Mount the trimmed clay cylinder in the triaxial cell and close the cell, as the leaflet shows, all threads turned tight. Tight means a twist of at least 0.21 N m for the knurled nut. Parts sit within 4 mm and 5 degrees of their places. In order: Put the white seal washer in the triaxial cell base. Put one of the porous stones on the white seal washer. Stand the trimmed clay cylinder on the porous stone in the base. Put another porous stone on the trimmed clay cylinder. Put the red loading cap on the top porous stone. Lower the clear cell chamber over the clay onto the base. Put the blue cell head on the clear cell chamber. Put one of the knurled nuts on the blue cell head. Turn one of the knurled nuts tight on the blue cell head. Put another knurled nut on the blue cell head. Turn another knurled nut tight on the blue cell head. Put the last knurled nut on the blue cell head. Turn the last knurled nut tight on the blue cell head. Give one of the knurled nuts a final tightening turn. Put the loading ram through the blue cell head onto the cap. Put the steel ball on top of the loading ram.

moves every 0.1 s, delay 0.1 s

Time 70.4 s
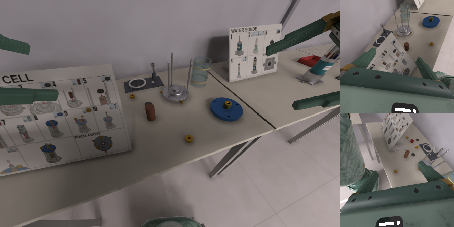C547 R551522298419556516495465594110e632550268 L444523299541557571562540433110e368537243

hold
R500498499 L500498499
R500494499e503491494 L500494499e500494497
R500489498e504484490 L500489498e500488494
R501484497501500500500e504480489 L500485497e500484493
R500481498e503476490 L500481498501500500500e500480494
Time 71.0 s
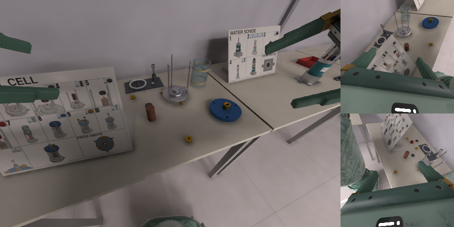C547 R551522299419556516494465594110e633550268 L444523301541557571562540433110e368538244

R500478500e502474492 L500477500e501479497
R500474500e500473495 L500473500e503477501
R500475499e500474495 L500475499e502477499
R500478499e500477495 L500479499e501479497
R500481500e500480495 L500482499e501482497
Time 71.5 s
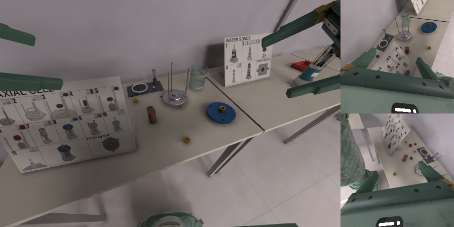C547 R551520304419556516494465593110e633545268 L444521305541556572562540433110e368536247

R500483500e500481494 L500482500e501482496
R500480499e500479495 L500479500e501479497
R500480499e500480496 L500481499e501481497
R500482500e499481496 L500483499e501483497
R500481500e499480495 L500480500e501480497
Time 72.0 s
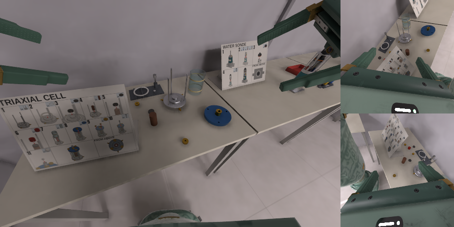C547 R551520308419556516494465593110e633545271 L443521310541556572562540433110e369537250

R500479500e500477495 L500478500e501478497
R500480500e500478496 L500480499e501479497
R501481500e500481496 L500482500e501481497
R500480500e499480497 L500480500e501481498
R500479500e499478497 L500479500e501479498
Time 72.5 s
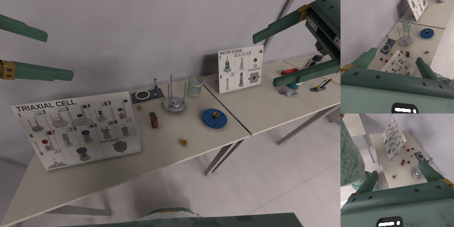C547 R551520312419556516494465594110e632545273 L443521314541556572562540433110e369537252

R500481500e500479496 L500481500e501480497
R500482500e500480496 L500482500e501480497
R500481500e500480496 L500482500e501481497
R500479500e500478497 L499479500e501479498
R500482500e500481497 L499481500e501481498
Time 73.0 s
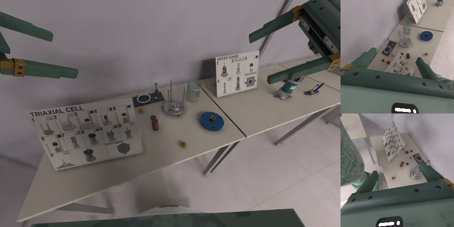C547 R550521316419556516494465593110e632544274 L443522317541556572562540433110e370538254

R501482500e500482497 L500482500e501481498
R500481500e500480497 L500481500e501480499
R500482500e500481498 L500482499e501482499
R500485500e500484498 L500486499499500500500e501484499
R500488500e501485496 L500488500e500485497
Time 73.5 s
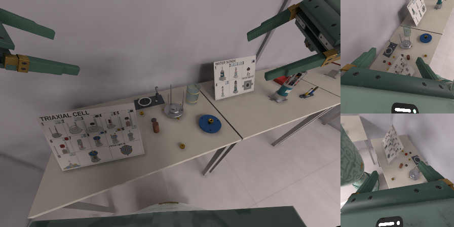C547 R550521318419556516494465593110e632543275 L443521320541557572562540433110e370537255

R500492500e502487494 L500492501e499488495
hold
hold
hold
hold
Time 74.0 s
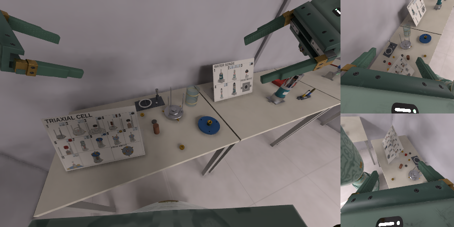C547 R550523319419556516494465593110e632543274 L443524321541557571562540433110e370537255

hold
hold
R499499499
R497497499500499502500
R494494499501498504500e500500500
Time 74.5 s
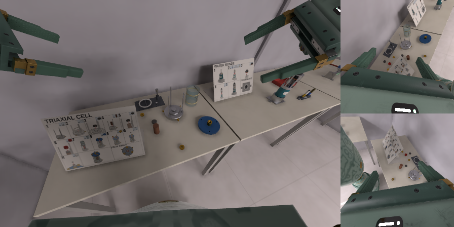C547 R550523319419556516494465593110e632543275 L443524321541557571562540433110e370537255

R491491498503497506500e501498498
R489487496504496508500e500501500
R487484495505495511500e499502501
R485480495505494513500e500501500
R484476494505494515500e500501500
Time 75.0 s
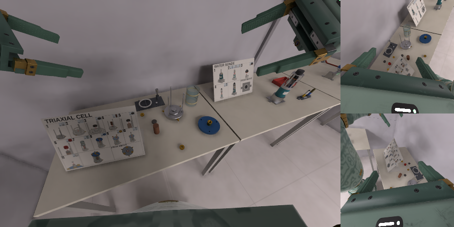C547 R544516318410542512493458591110e632543275 L443524321541557571562540433110e370537255

R484472493505495518500e500501499
R485468494504496520500e501501498
R487463496503497523500e501501498
R490460498502498525500e500503500
R495458501501500526500e500503500
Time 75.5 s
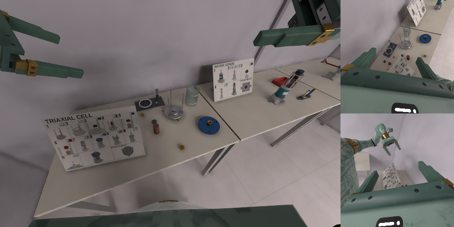C547 R536499315400505506503451587110e632543275 L443524321541557571562540433110e370537255

R500457505498503527500e500504500
R506457511495506528500e500502499
R511461518493508528500e500503499
R516467526490511527500e499504501
R521476533486513525500e499504501
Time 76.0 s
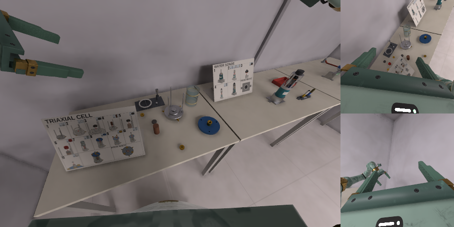C547 R538477321411457518533468589110e632544275 L443524321541557571562540433110e370537255

R524486539483515522500
R526498544480517519500
R526511545477518516500e499502500
R525524545474519512500e499504501
R523537543472519507500e499503501
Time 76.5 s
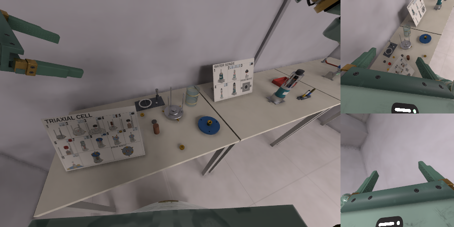C547 R551475344441446560562517576110e632545275 L443524321541557571562540433110e370537255

R521548538471518503500e499502501
R518557530470517498500e500502500
R515563521470515494500e499501501
R513564512470513491500e500502501
R512564504471510489500e499501501
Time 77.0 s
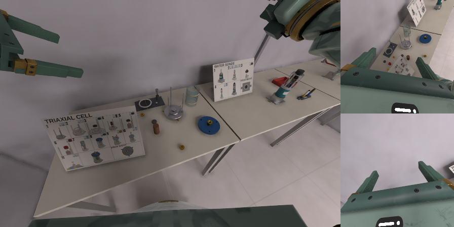C547 R561504361466490594581547535110e631547275 L443524321541557571562540433110e370537255

R511563496472508487500e500500500
R510559490474505485500e499500501
R510552485476503485500e499502502
R509546482478501485500e499501502
R509540481480500485500e499500502
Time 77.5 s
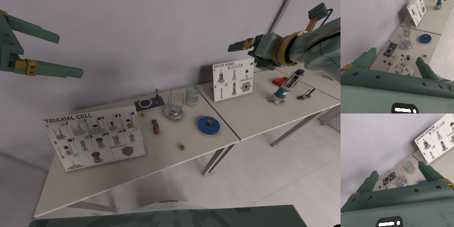C547 R567537357481542589595531505110e631548275 L443524321541557571562540433110e370536255

R509533481483499485500e499500502
R508527482485498487500e499500502
R507522483487497489500e498500502
R506517486490497491500e499500501
R505512489492498493500e500500501
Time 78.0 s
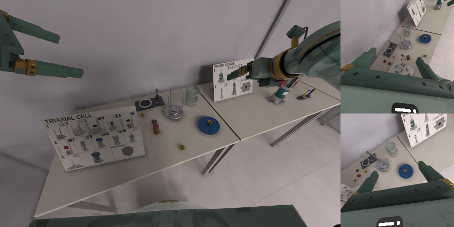C547 R571553348492569572600507504110e631548275 L443524321541557571562540433110e370537255

R504508492494498494500e499500502
R502505495496499496500
hold
R500500499
hold
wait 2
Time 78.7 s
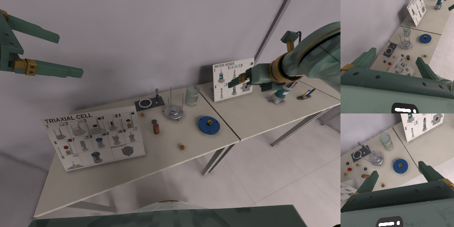C547 R572557344496574567600500506110e631548275 L443524321541557571562540433110e370537255

B501500502
B502499509
B504499517
B506499525
B508498534
B510498542
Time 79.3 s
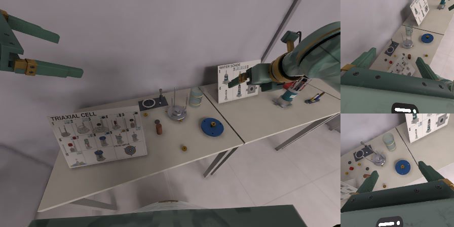C547 R572557345496574567600500506110e631548275 L443524321541557571562540433110e369537255

B512497549
B513497556
B515497562
B516497567
B517497571
